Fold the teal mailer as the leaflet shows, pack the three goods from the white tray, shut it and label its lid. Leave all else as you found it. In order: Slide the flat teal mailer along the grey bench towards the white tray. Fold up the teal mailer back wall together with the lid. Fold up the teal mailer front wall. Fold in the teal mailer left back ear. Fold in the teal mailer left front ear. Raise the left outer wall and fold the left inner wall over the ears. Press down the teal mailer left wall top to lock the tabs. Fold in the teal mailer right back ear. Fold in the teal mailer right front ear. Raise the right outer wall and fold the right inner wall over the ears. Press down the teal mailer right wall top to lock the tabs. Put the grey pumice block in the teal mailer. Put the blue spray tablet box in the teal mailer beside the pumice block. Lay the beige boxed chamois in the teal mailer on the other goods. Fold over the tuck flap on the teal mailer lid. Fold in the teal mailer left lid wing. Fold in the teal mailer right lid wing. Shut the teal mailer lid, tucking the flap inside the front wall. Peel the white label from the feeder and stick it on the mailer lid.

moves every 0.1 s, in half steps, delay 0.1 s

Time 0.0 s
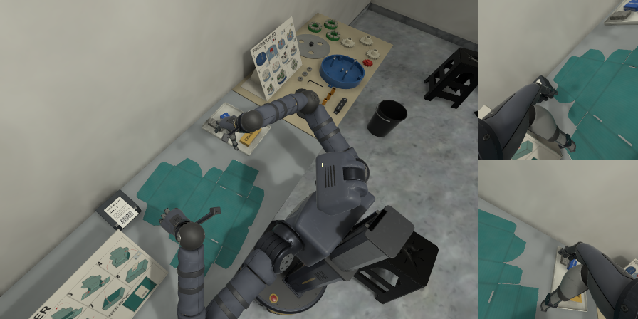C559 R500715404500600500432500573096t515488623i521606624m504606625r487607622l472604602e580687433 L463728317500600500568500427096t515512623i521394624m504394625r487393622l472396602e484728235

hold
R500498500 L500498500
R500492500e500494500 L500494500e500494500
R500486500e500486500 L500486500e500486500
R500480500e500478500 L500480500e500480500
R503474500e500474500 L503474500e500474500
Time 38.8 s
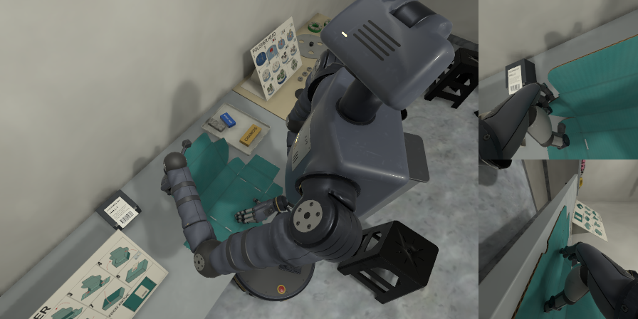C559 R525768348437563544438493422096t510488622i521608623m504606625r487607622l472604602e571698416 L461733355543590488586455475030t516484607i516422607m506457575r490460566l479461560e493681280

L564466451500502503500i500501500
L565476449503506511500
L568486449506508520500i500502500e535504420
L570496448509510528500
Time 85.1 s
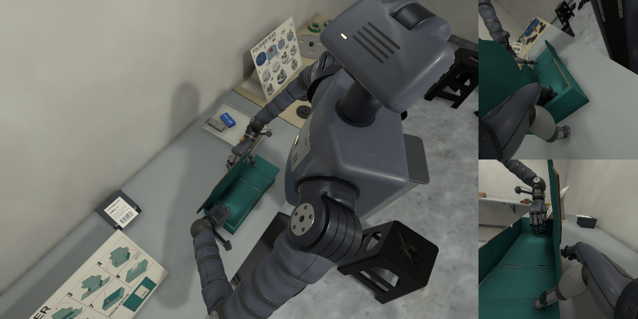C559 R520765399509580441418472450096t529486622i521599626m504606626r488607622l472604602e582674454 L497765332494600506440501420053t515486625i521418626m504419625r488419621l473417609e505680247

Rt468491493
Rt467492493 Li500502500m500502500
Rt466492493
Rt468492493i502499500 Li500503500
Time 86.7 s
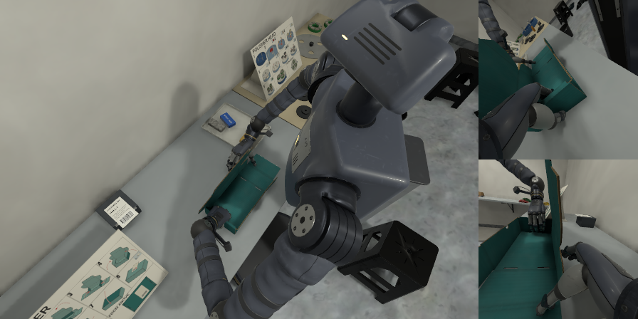C559 R521764399509580441418473450096t521480620i520597626m504606626r488607622l472604602e582674454 L497765331494600505440500420004t519456623i523437623m504438621r484438618l470418609e505680247

Rt473503496
Rt475506499i502498501
Rt477509500i502499501
Rt477512502i502498501 Lt498488493
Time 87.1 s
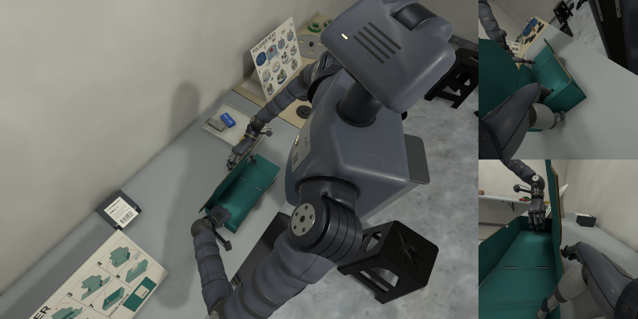C559 R520764399509581442418473450096t520475618i521597626m504606626r488607622l472604602e582673455 L497765332494600505439500420003t518456624i524438623m502438621r484439618l470418609e505680247

Rt474515501 Lt499482488
Rt474517502i501499500 Lt499484491i498512495m502511494r501507497l502499500
Rt474518502 Lt500492498i500502499m500502499r500501500l501500500
Rt474520502i501499500 Lt500498501i500497501m500497501r500497501l500499500
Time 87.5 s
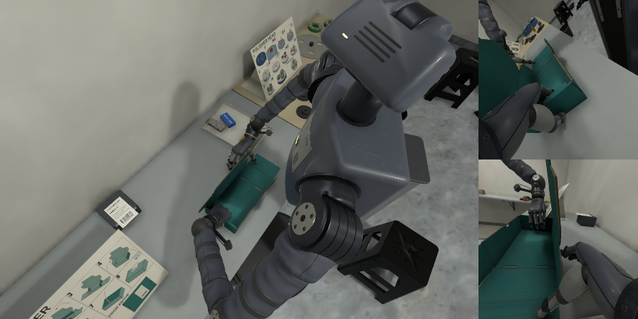C559 R521764400510581443418474449096t520478619i522598626m504606626r488607622l472604602e582673455 L498765332494600505440500420004t518459623i523440623m502441620r485441618l470417609e505680247

Rt474521502i501498500 Lt500499501i501496501m499496501r500496501l500498500
Rt475523503 Lt500501500i500496500m500496500r499496500l501499500
Rt477524504 Lt500503500i501496500m499496500r499496500l500496500
Rt478525504i501496501 L499498504t498522500i500484501m499485502r499487502l501493499
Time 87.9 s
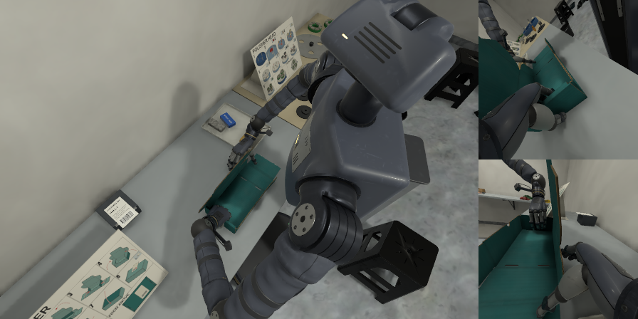C559 R521765400510582443418475449096t520479620i521600625m504606626r488607622l472604602e582672455 L497765332493600506440500420010t518460624i524435624m501435621r484436619l469416609e505680247

Rt478526504i500494502 L500480503500500497500t498528500i499479502m501479503r501482502l502486496
Rt477527504 L500462500501500493500t498523500i497484501m502484503r503489502l502493498
Rt477528504 L499452499501500490500i497495501m503494502r503493501l502499500
Rt477528504 L497450497503500489500t499503500i498503500m502502501l502501501
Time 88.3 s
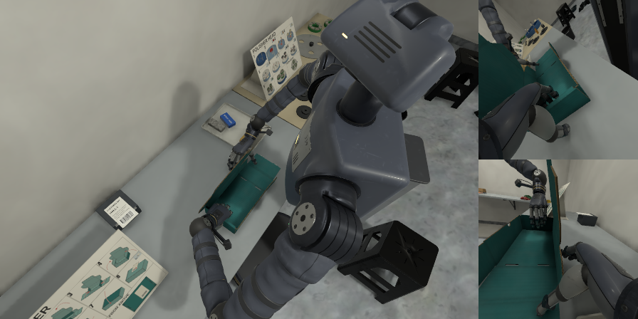C559 R521765400511582443418475448096t521481621i521599626m504606626r488607622l472604602e582672455 L497760332496600506440503420055t516485624i522416625m502416625r486421621l470404607e504678245

Rt477529504 L494450494504500487500i499504500m501504500r501499500l502502501
Rt477530504i501495501 L489456492503500486500l501503501
Rt477531504i501496501 L484468488503500486500l500504501
L483482483501502487500l500505501
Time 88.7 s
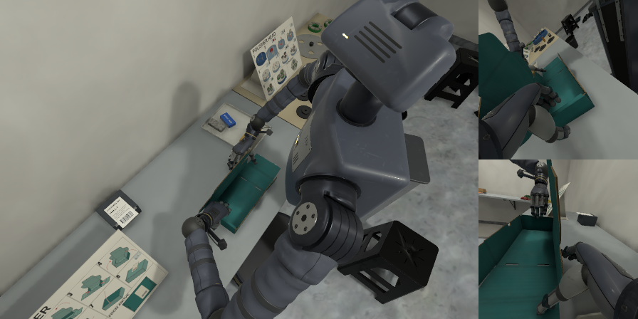C559 R522765401511582444418475448096t521482621i521599626m504606626r488607622l472604602e582672455 L496749330506599508441510420052t515487624i521419625m504420625r487420621l472408608e502674241

Rt476531503i501497500 L483498483501500490500l500505501
Rt476532503 L484510485l500505500
L490522490l500505500
Rt477533503 L494524497l500503500
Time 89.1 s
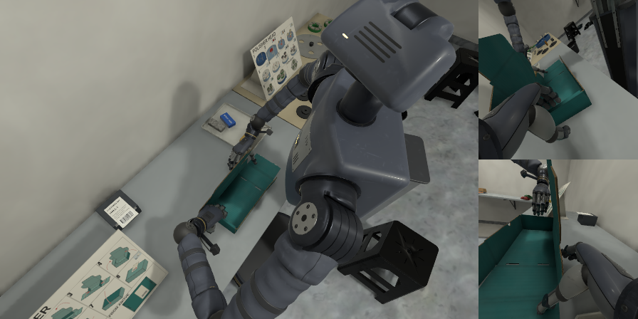C559 R522765401511582444418475448096t521483621i521599626m504606626r488607622l472604602e582672456 L494749326511599510442514420052t515487624i521419625m504420625r487420621l472415609e502673240

Rt477533503i501495502 L497520500
Rt477534503i501494502 L497518497497500500500m500499502
Lm500499503
Rt477534502
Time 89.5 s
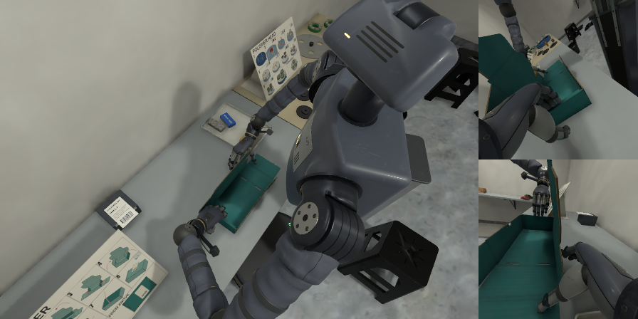C559 R522765401511582444418475448096t521484622i520600626m504606626r488607622l472604602e582672456 L494750327511599511441516421052t515487624i521419625m504420623r487420621l472417609e503674241

Lm500499504
Rt477535503i501495501
hold
Lm500499503
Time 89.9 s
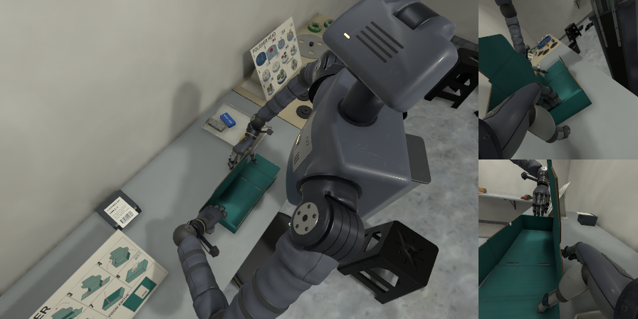C559 R522765401511582444418475448096t521484622i520599626m504606626r488607622l472604602e582672456 L493750327512599512442516421052t515487624i521419625m504420625r487420621l472417609e503674241

Ri502495501
Rt476535502
hold
Rt475535502 L497520497
L497528497m499499503
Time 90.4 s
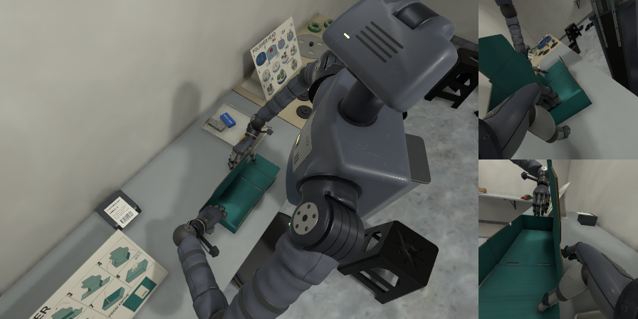C559 R522765401511582444418475448096t521485622i521600626m504606626r488607622l472604602e582672456 L493750327512599512442517421052t515487624i521419625m504420625r487420621l472417609e503674241

L496534496e495504511
Rt475535502 L493538493
Ri501494502 L493544490m499498504
L494550492
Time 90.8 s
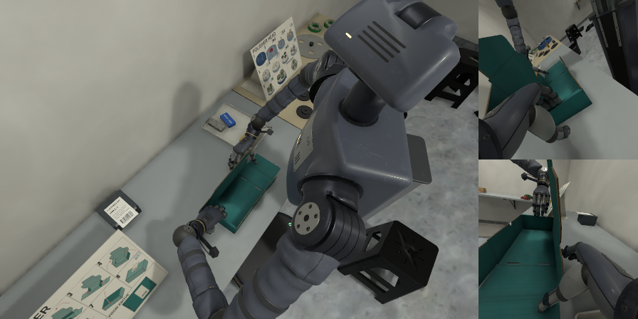C559 R522764401511582444418475448096t520485622i521600626m504606626r488607622l472604602e582672456 L493750327512598514441518421052t515487624i521419625m505419624r487420621l472417609e502674241

Rt475534502i502493502 L494550492
R493504502499500499500t475534501i502494501 L492504503499500499500t500501500m498499506r500499500l500499500
Rt474533502i502495501 L492502503499500499500m498499507
Rt481522499i502496501
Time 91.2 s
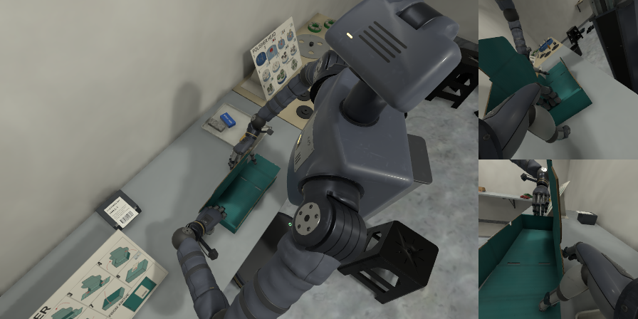C559 R523764402513583445417479448093t513496625i520600626m504606626r488607622l472604602e581670457 L493750326513598517441521422053t515487624i521419625m504418626r487420621l472417609e503674241

R500510497t487511498 Lm500501499
Rt488508498i501501500 Lm501504497
Rt489504498i501501500 Li500499500
Rt491501498i501501499 L497504500m501503498
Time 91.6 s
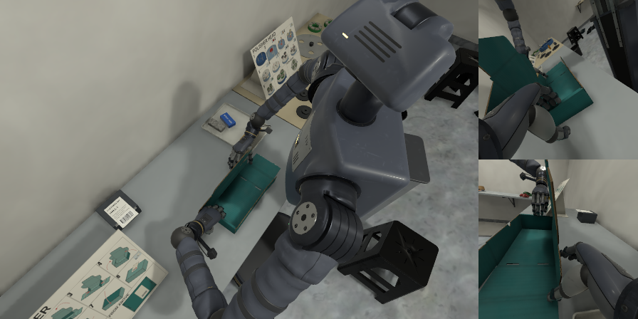C559 R522763402513582445417479448083t508504626i521597627m504606626r488607622l472604602e581670457 L493751327513598516442521422055t515487624i521420625m503416628r487419621l472416609e503674241

Rt492498498i501502499 Lm500503498
Rt493496498i500503499 Lm500504498
Rt494495498i499506499
Rt495493498i499506499
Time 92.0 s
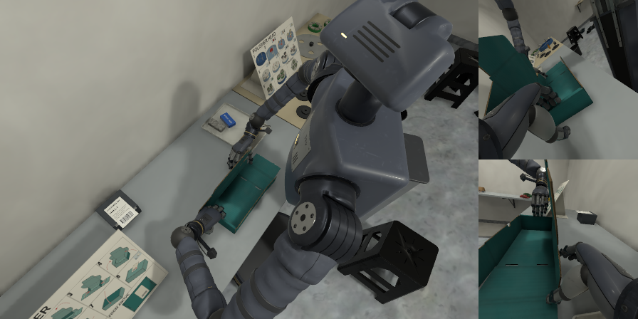C559 R521763402513582444417478448088t509500625i522599626m504606626r488607622l472604602e581670457 L493751327513598515442520421054t515487624i521419625m504418625r487419621l472416609e503674241

Rt496491497i499505499
Rt497489496 Li501500501m500503500
Rt497488496
Rt498488496
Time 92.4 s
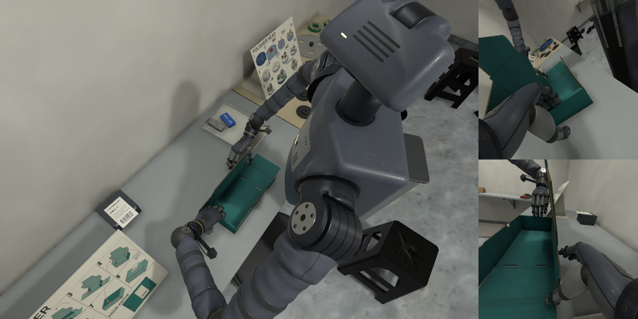C559 R521763401512582444418477448093t510497625i521605624m504606626r488607622l472604602e581671457 L492751327513598515442520421054t515487624i521419625m504419624r487419621l472416609e503674241

hold
Rt498489496 Lm500503501
Rt498491497
Li499500499
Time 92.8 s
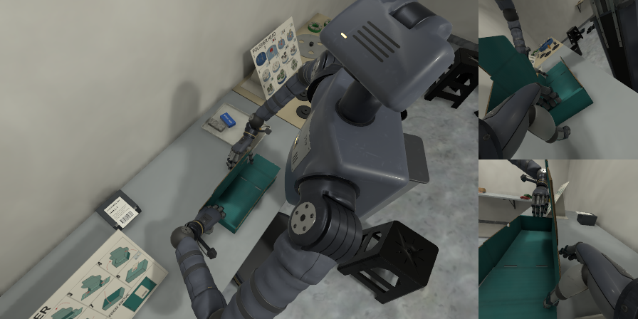C559 R521764401512582444418476448096t512492623i521606624m504606626r488607622l472604602e581671456 L492751327513598515442520421054t515487624i522419626m504419625r487419621l472416609e503674241

Rt498493497 Lt500499500r500501500l500501500
Rt497493497 L508498500493498504500t500491500i499509499m500510500r500509500l500509500
Rt496494497 L526484502485496510500t500488500i500512500m500512500r500512500l500512500
Rt497495498 L543478513479496519500t500488500i500512500m501500500r500511500l500511500
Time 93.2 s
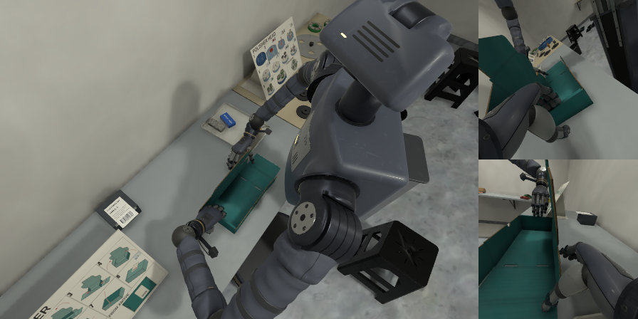C559 R521764401512582444418476448096t514487622i521606624m504606626r488607622l472604602e581671456 L494750327511599513442517420046t515483624i521423625m504422626r487423621l472421609e503674241

L550478531482498530500t500498499i500499500m500500499r500502500l500502500
L552492550491498527500t500493498i500503499m500503499r500503500l500503500
Rt496498499 L549512558t500498500i500502500m500505500
Rt495499499 L539540551t500498501m500505500
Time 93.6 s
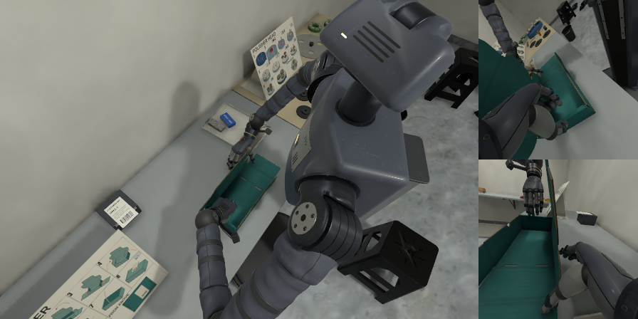C559 R521764401512582444418476448096t514485621i521606624m504606626r488607622l472604602e581671456 L504747334494600503442498418031t515474623i521430625m504427625r487431621l472428609e502673240

Rt497500499 L525566538t500502501i500500501
Rt498501500 L515578522t501483495i500508498m500506498
R504506501500500503500t498502500 L509576508t500499500i500501500m500503500
Rt498502501 L501564501t501488497i500507498m500503499
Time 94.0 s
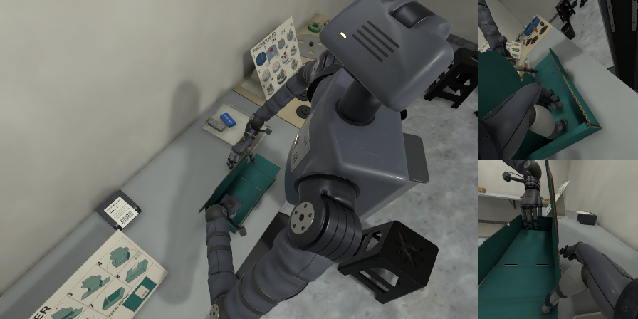C559 R521764401512582444418476448096t514484621i521606624m504606626r488607622l472604602e581671456 L509761341494600502442498418019t516467623i521435625m504432624r487433621l472430609e505681249

Rt497503501 L500550500t499509502i500496501m500500501
Rt497504501 L500530500i500497501
Rt498504501 Lt499509502i500493502m500499501
Rt499504501 Lt499510503i500491503
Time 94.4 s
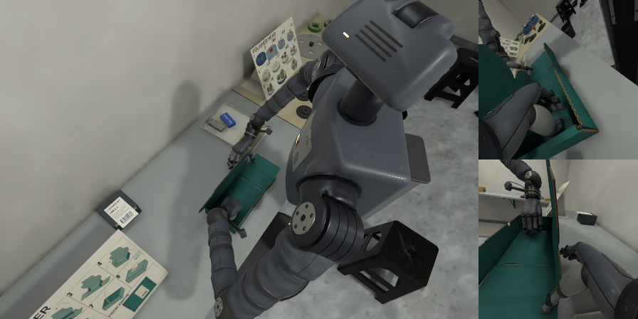C559 R521764401511582445418476448096t513486622i521606624m504606626r488607622l472604602e581671456 L509767342494600504442499418014t516466622i521440623m504435624r487433621l472430609e507684253

Rt498504501 Lt499511503i500489503m500497501
Rt498505501 L496524493t499513504i500487504m500497502
Lt499514503i500486504
Rt497503500 Lt499516503i500484504m500496502
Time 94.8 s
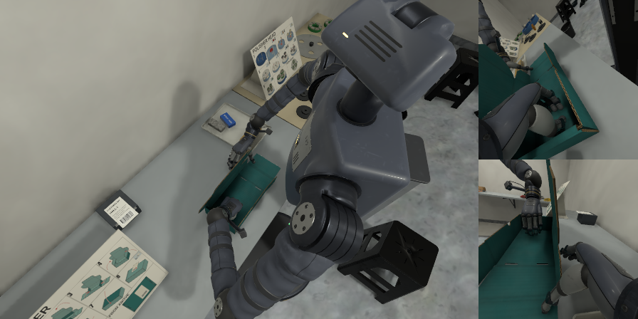C559 R522764402512582445418476448096t514487621i521606624m504606626r488607622l472604602e581671456 L509767342494600503442499418014t516466623i521440623m504434625r487433621l472430609e507684253

Rt497500500 Lt499518503i501483504
Rt496498499 Lt498519503i501481504
Rt496498499 Lt498520503i501480504m500495502
Rt498498499 Lt498520503i501479504
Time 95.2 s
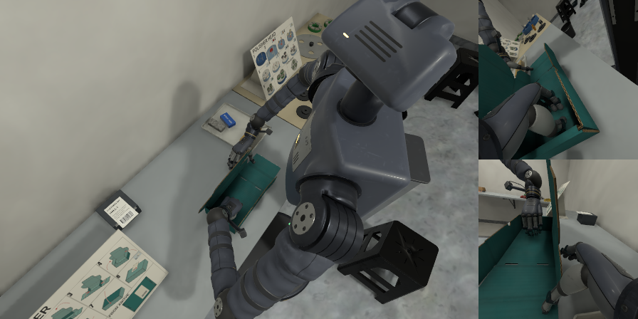C559 R521764401511582444418476448096t513486621i521606624m504606626r488607622l472604602e581671456 L509767342494600503442499418018t516469623i521439624m504433625r487433621l472430609e507684253

Lt498519502i500478503
Lt498518502i500477503
Rt498499499 Li500477502
Li500478502m499498500
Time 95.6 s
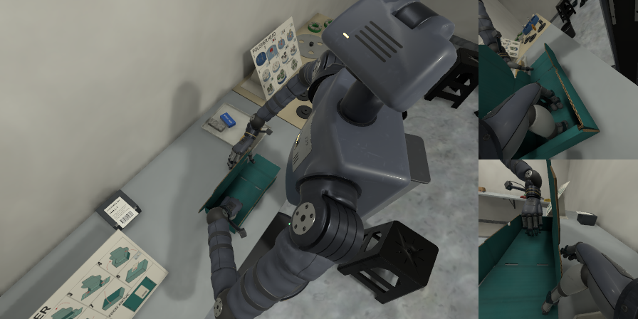C559 R521764401511582444418476448096t513486621i521606624m504606626r488607622l472604602e581672456 L509767342494600503442499418029t515477625i521436625m504431626r487433621l472430609e507684253

Li500478502
Lt498509501
Lt500497499i500493501m500502499
Rt499499500 Lt501484497i500503500m501505499
Lt502475494i500509498m501507498
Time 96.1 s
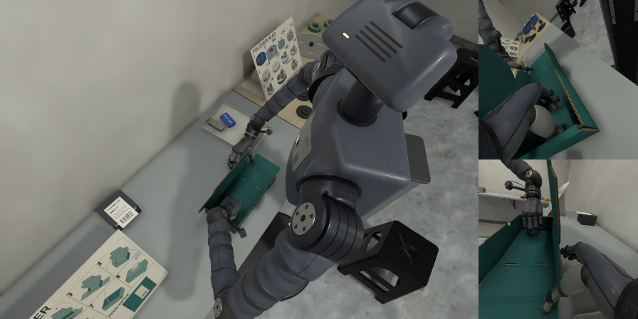C559 R521764401511582444418476448096t513486620i521606624m504606626r488607622l472604602e581672456 L509767342494600503442499418036t515482626i521433625m503430626r487433621l472430609e507684253

Lt503466490i500513496m501508497
Lt503476492i500511497m500505498
R507500501495496509500t499499499 Lt499512503i500495502m500496501
R513496501489494520500 Li500492503
